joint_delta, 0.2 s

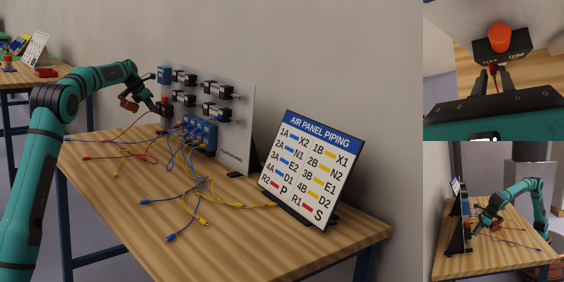R joints -56 28 65 -27 62 -129, 679 752 123, 58 13 -81, 22 -98 0, 28. Base. Camera 193 -1059 617, 38 87 -32, 92 -38 5

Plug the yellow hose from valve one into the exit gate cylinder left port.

R492487504499512503500 B500500500
